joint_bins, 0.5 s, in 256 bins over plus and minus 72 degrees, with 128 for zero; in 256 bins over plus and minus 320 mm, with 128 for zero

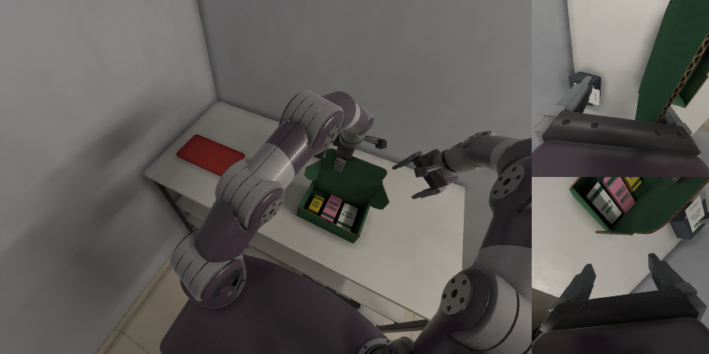R joints 4 37 18 72 24 49 13, 579 -157 254, 15 30 -94, 50 80 33, 94. L joints -16 48 8 72 -8 36 110, 612 49 219, 29 0 -96, -96 2 -29, 94. Torso joints 803. Base. Head 29 54. Camera 8 34 848, 51 28 -81, 48 -88 0

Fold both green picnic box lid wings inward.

128 129 128 127 128 129 128 255 124 112 153 147 87 93 173 255 128 128 128 128 128 128
